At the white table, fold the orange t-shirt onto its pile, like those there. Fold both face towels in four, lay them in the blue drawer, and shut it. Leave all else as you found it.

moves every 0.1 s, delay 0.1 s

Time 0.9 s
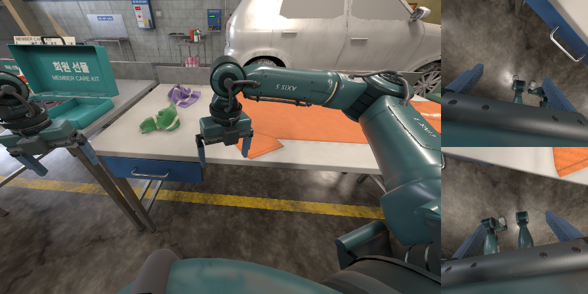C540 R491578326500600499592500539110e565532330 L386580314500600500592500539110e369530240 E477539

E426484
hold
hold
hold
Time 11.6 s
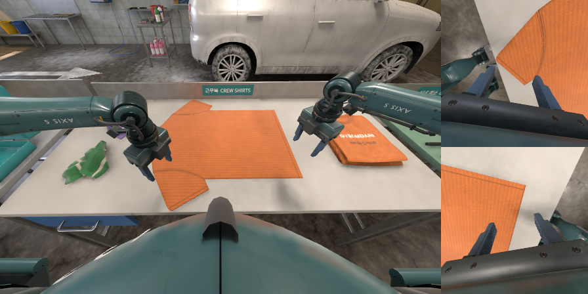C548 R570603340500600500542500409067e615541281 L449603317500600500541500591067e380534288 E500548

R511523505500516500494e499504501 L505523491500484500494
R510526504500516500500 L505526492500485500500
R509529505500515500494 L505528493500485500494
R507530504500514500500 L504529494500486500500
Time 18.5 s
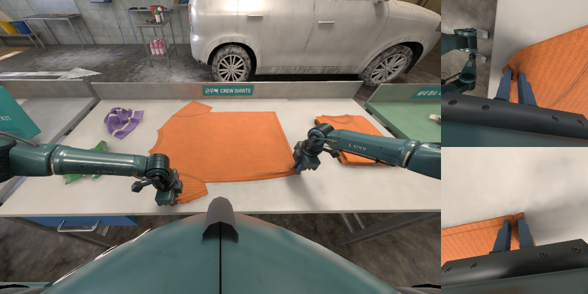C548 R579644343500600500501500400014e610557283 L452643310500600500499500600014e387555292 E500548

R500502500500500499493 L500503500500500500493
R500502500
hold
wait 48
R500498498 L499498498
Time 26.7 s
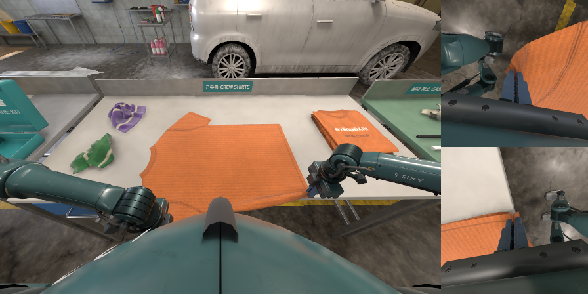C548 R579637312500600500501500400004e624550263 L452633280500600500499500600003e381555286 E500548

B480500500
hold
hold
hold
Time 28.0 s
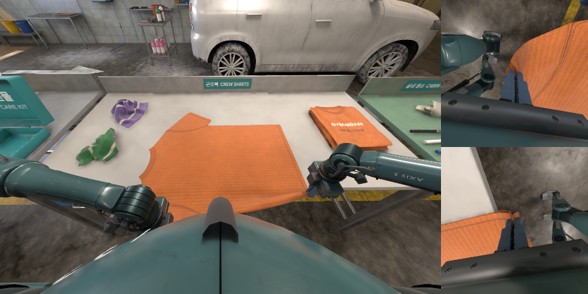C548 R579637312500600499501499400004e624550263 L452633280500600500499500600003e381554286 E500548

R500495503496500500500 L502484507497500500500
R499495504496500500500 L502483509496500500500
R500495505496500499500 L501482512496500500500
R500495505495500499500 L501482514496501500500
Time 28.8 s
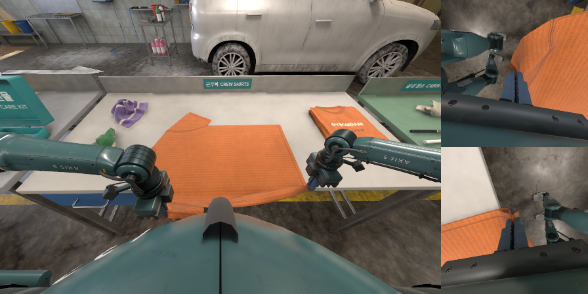C548 R579633316500599486500486401004e621550269 L453618291500599489500511599003e380545287 E500548

R500497506495500500500 L500486518497500500500
R500497506495500500500 L500488519497500500500
R500497506496500500500 L500489519496500500500
R500497506496500500500 L500490521496500500500e507492507
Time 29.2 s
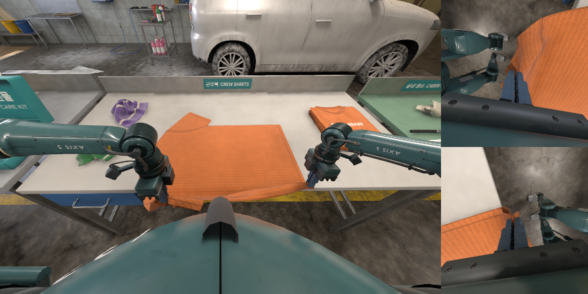C548 R579631319500598479500479402004e619550273 L453612299500599483500517599003e381542289 E500548

R500497506495500500500 L500491521497500500500
R500497507495500499500 L500493521497500501500
R500498507496500500500 L499493522497500500500
R500499506496500500500 L500494523497500500500
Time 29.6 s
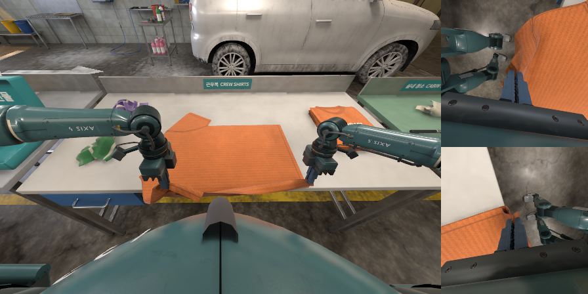C548 R579630321500596472500472404004e616551277 L453609308500598478500522598003e384539292 E500548

R500499505495500500500 L500497522497500500500
R500499506495500500500 L500498522496500500500
R500500507496500500500 L499498522496500500500
R500500506496500499500 L500499522497500500500
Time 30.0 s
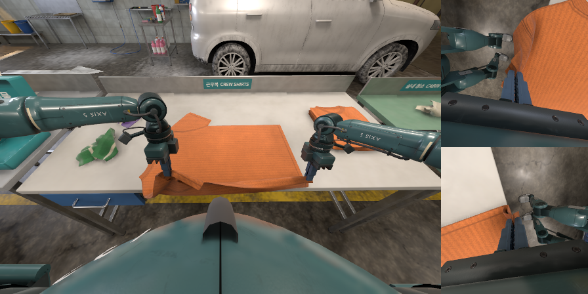C548 R579630324500594466500466406004e613552281 L453607318500596473500527596003e388539295 E500548

R500500506496500499500 L500500522497500500500
R500500505495500500500 L500501522497500500500
R500500505495500500500 L500502522497500500500
R500501505496500500500 L500503521497500500500
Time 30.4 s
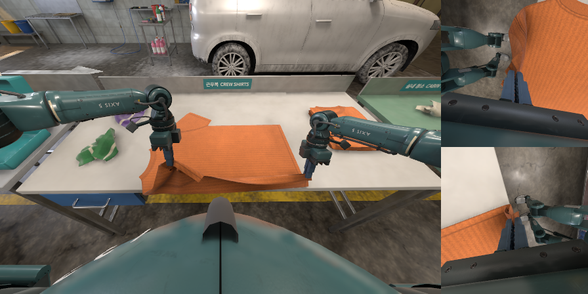C548 R579630326500592460500460408003e610553285 L453607327500595468500532595003e393540299 E500548

R500502504496500500500 L500504518497500500500
R500502503 L500503514498500500500
R500501503498500500500 L500502510499500500500
L499501506
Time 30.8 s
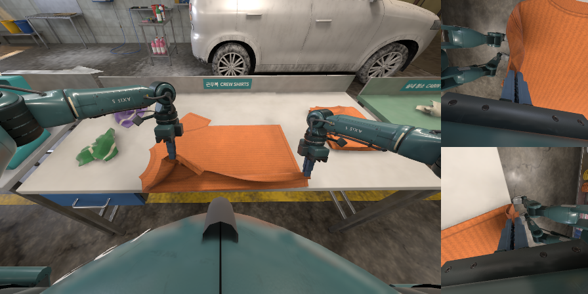C548 R579630328500590456500456410003e606554288 L453609334500594465500535594003e399542302 E500548

L500501502
hold
hold
L500500500499500500500
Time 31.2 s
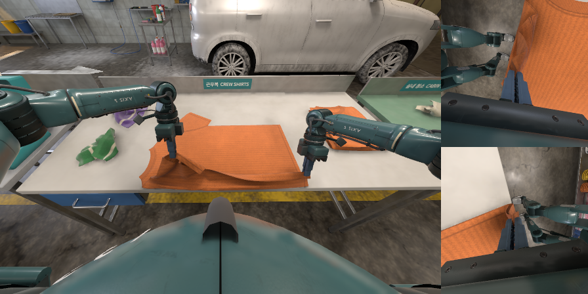C548 R579630329500589455500455411003e606554289 L453609335500594465500535594003e400542303 E500548

hold
hold
hold
R501500499 L500500499 B501500500
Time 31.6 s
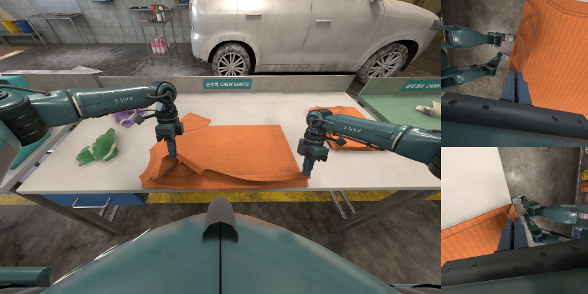C548 R579630329500589455500455411003e606554289 L453609335500593464500536593003e400542303 E500548

R501500497 L500500497 B503500500
R500500495 L500500495 B505500500
R500500493 L500500493 B507500500
R500500490 L500500491 B509500500
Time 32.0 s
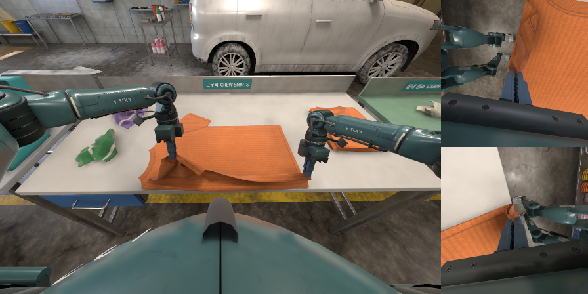C548 R579630327500589455500455411003e607554288 L453609334500593464500536593003e400542302 E500548

R500501488 L500500489 B512500500
R500501486499500500500 L499500487e494496497 B513500500
R500500486 L500500486 B514500500
R500500485 L500500484 B515500500
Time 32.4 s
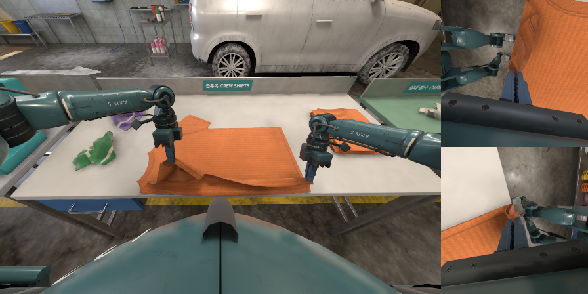C548 R579630321500589455500455411003e610553284 L453609329500593464500536593003e397541300 E500548

R500500485 L500500484 B515500500
R500500485 L500500485 B515500500
R500500485 L500500485 B515500500
R500500486 L500500486 B514500500
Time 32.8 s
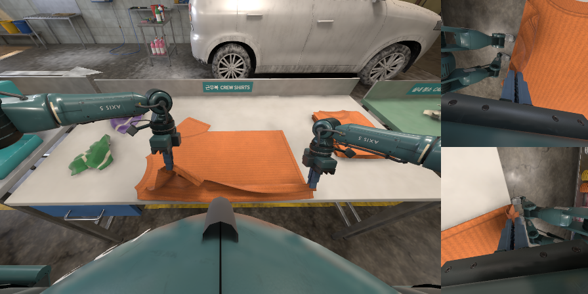C548 R579630315500589455500455411003e613553280 L453609322500593464500536593003e393541298 E500548

R500500487 L500500488 B512500500
R500500489 L500500489 B511500500
R500500491 L500500491 B509500500
R500500494 L500500494 B506500500
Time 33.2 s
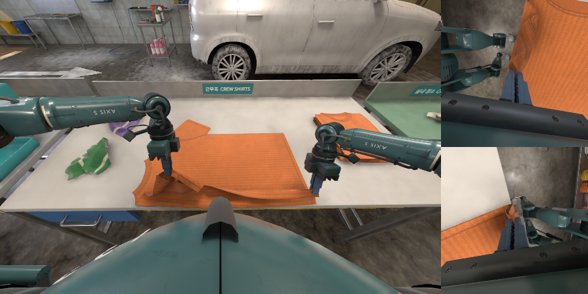C548 R579630310500589455500455411003e616552277 L453609317500593464500536593003e391541297 E500548

R500500496 L500500496 B503500500
hold
hold
hold
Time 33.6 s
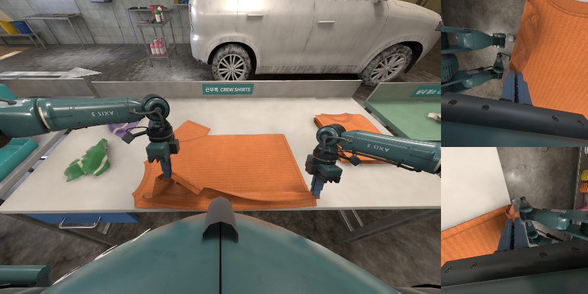C548 R579630308500589455500455411003e617552276 L453609315500593464500536593003e390541297 E500548

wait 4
R500500501499500500500 L500501503
R500501502 L500502507499500500500
R500501503498500500500 L500504511498500500500
R499501504497500500500 L500505514497500500500
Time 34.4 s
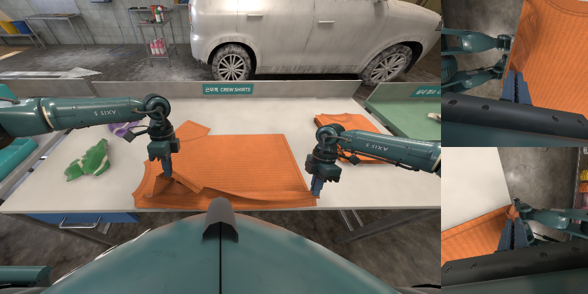C548 R579630309500589454500454411003e616552277 L453609317500593463500537593003e391541297 E500548

R499502505496500500500 L499506516
R500502505496500500500 L499507516498500500500
R500502505496500500500 L500508516497500500500
R500502504496500500500 L500509516497500500500
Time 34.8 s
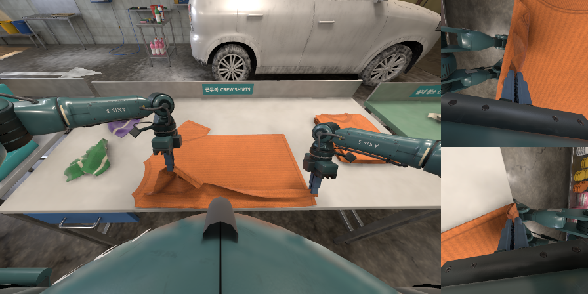C548 R579631311500586449500449414003e614554280 L453612324500591459500541591003e395543300 E500548

R500503504496500500500 L500510516497500500500
R500503504497500500500 L500511515497500500500
R500504504496500500500 L500512514497500500500
R500504503496500499500 L500513513498500500500
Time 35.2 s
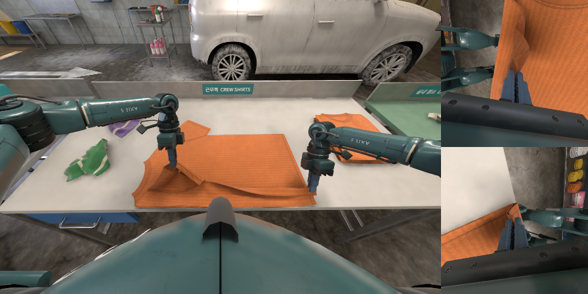C548 R579632313500583445500445417003e611555283 L453616330501589455500545589003e401546303 E500548

R500504503496499499500 L500514513497500500500
R500504503496500500500 L500514512497500501500
R500504504496500500500 L500514512497500501500
R500504503496500500500 L500515511497500500500
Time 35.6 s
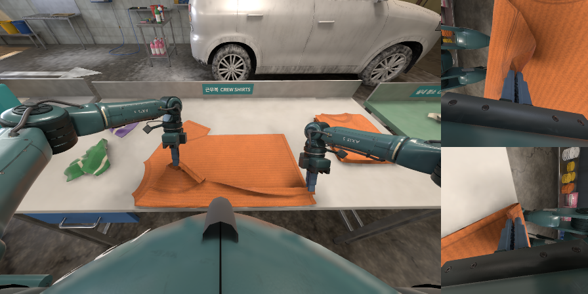C548 R579634314500580440500440420003e607557287 L453622336500587451500549587003e408550306 E500548

R500505503496500500500 L499516510497500500500
R501505503496500500500 L499517508497500500500
R500505503496500500500 L500517508497500500500
R500505502496500500500 L500517507497500500500
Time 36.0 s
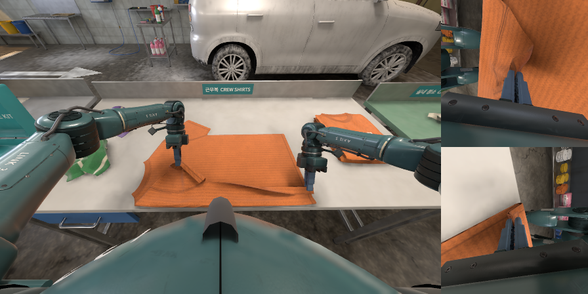C548 R579636316500576434500434424003e603560290 L453630340500585447500553585003e417556308 E500548

R500505502496500500500 L500516506497500500500
R500505502496500500500 L500515504
R500504502 L500512503498501500500
R500502501498499500500 L500509502
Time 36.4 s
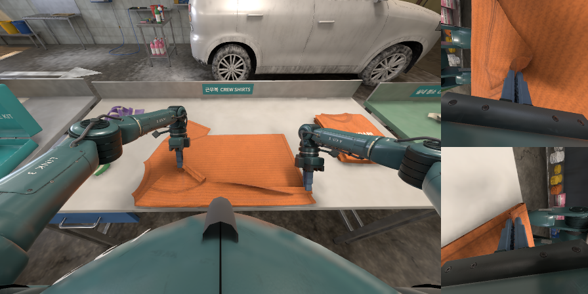C548 R579638316500572430500430428003e599562292 L453636343501583444500556583003e427561309 E500548

hold
hold
L500500501
hold
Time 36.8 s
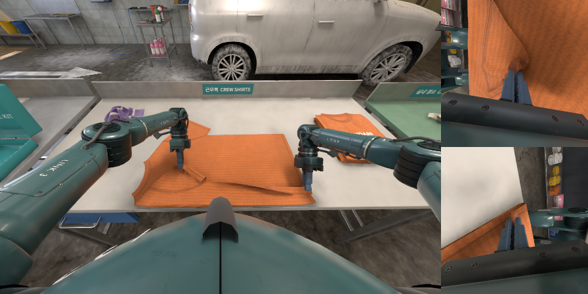C548 R579639317500571429501429429003e598563293 L453638343500582443500557582003e432564308 E500548

hold
hold
hold
R500500501500501500510 L500499500500499500510
R500499501500501500523 L500499500500499500523
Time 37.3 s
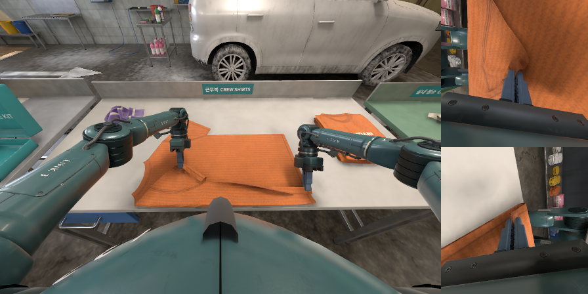C548 R579639317500571429501429429004e598563293 L453638343500582443500557582003e433564308 E500548

L500499501
R500498501500500500522 L500499501500500500527
L500499501
R500498501
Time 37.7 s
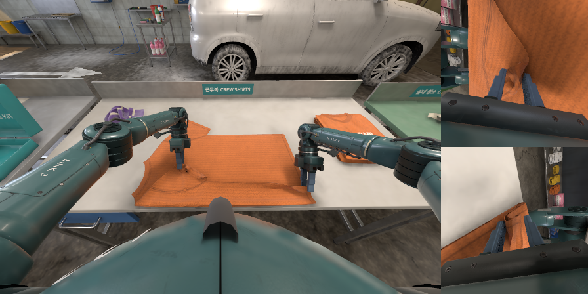C548 R579638317500571429500429429039e598563293 L453638344501582443500557582035e433563309 E500548

L500499500
hold
hold
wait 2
R500499500502500500503 L500500500501501500503
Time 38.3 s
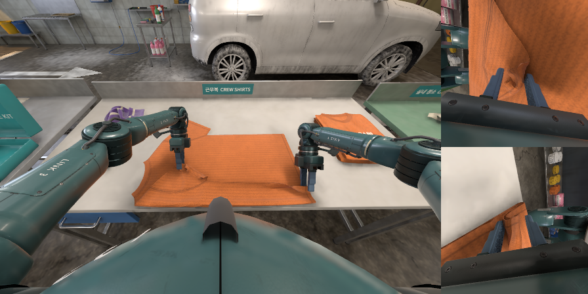C548 R579638317500571429500429429040e598562293 L453637344501582443500557582040e432563309 E500548

R500498500505500500507 L500498500503501500508
R500497500508500500500 L500497500506500500500
R499497499509500500505 L499497500507499500506
R499497500510500500500 L500497499508500500500
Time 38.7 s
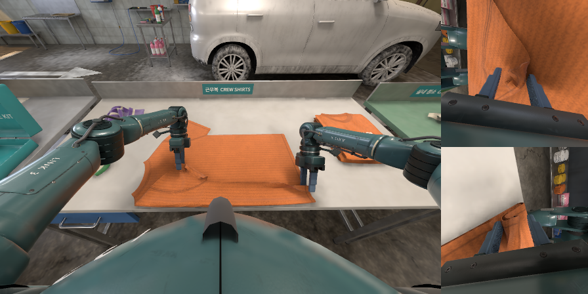C548 R579637317500575434500434425047e601561291 L453637344500585447500553585048e426561309 E500548

R500498500511500500506 L501498499509500500506
R500498500512500500500 L501498499510500500500
R500499500513500500505 L500498499509500500506
R499500500513500501500 L500499499509500500500
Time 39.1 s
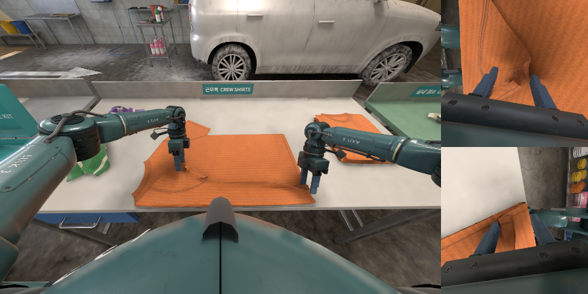C548 R579636317501585448500448415058e608557285 L453636343500591459500541591060e416557307 E500548

R499500500512500501505 L501500500509500500506
R500501499512500500500 L501500499509500500500
R500501499512500500503 L500501499509500500504
R499502499512500500500 L500501499510500500500
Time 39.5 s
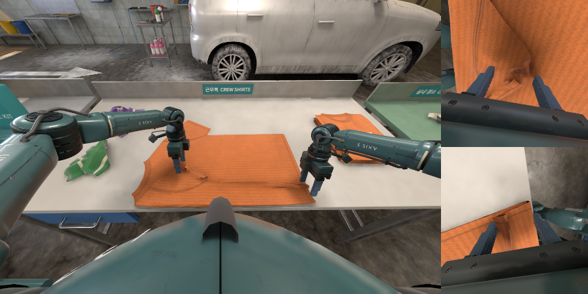C548 R578636317500594465501465406068e614554279 L453636343500596472500528596072e408554305 E500548

R499502500512500500500 L501502499510500500500e488493496
R500504500511501500500 L501504499509500500500
R500506499512501501503 L501506499509500500503
R499508499511500501500 L501507499509500500500
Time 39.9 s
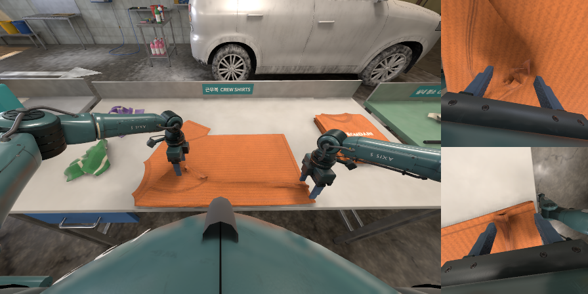C548 R578637317501598482500482402071e619553272 L454637343500599486500514599076e403552304 E500548

R499507499510500500500 L502507499508500500500
R499506499508500500500 L502507499506500500500
R500505499506500500500 L501505499505500499500
R500503500
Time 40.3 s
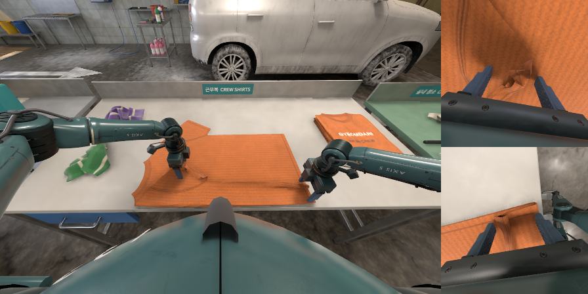C548 R578640317500600497500497400074e621553267 L454639342500600497500503600079e400552302 E500548

L500501500
hold
hold
R500500504 L501500503
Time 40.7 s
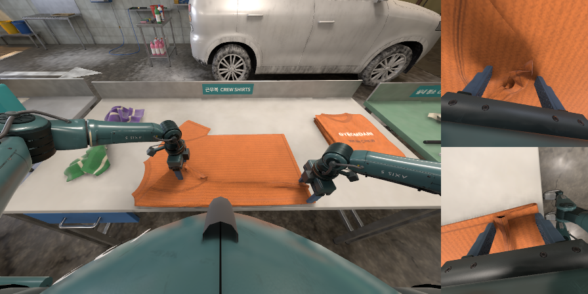C548 R578641317500600500500500400074e622553266 L454640342501600500500500600079e400552302 E500548

R500500508 L502500506
R500500511 L503500510
R500500514 L504500512
R499500516 L504500515
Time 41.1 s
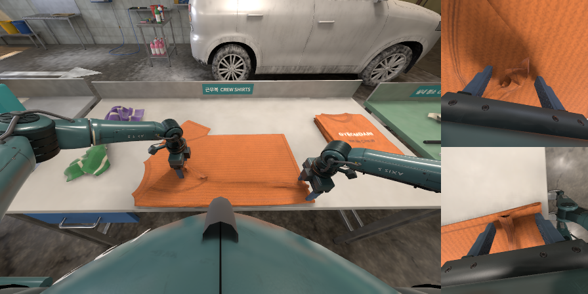C548 R578641320500600500500500400074e621553268 L455640344501600500500500600079e401553302 E500548

R500500516 L504500516
R500500517e494498512 L504500517
R500500516e494499511 L504500517
R500499515 L503500518
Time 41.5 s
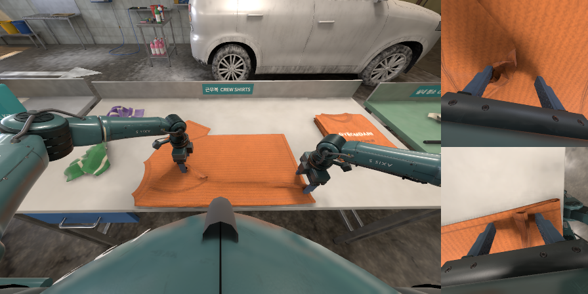C548 R578641326500600500500500400074e618554273 L457640350501600500500500600079e406554305 E500548

R500500514 L503499518
R500500515 L503499517
R500499515 L503500518
R500499514 L502500518
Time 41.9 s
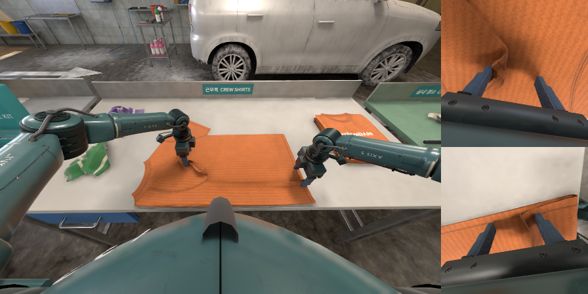C548 R578641333500600500500500400074e615555277 L458640359501600500500500600079e413555307 E500548

R500499514 L502499517
R499498515 L502498517
R499496516 L502497517
R500494515 L501495515
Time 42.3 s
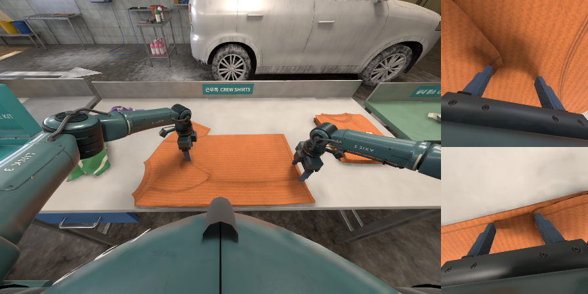C548 R578640339500600500500500400074e613556281 L459640366501600500500500600079e420557309 E500548

R500493513 L500494513
R500494511 L501494511
R501495508 L500496508
R500497504 L500498504
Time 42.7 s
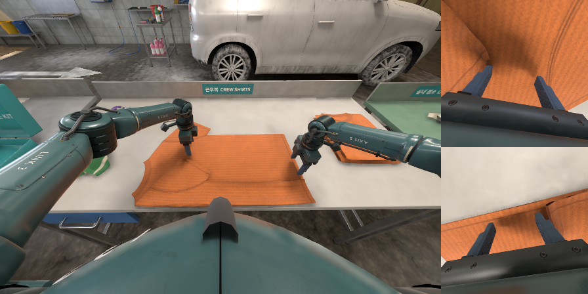C548 R578638345500600500500500400074e610555284 L460638372501600500500500600079e426557310 E500548

hold
hold
R500500500
R499500501500500500497 L499499500500500501497
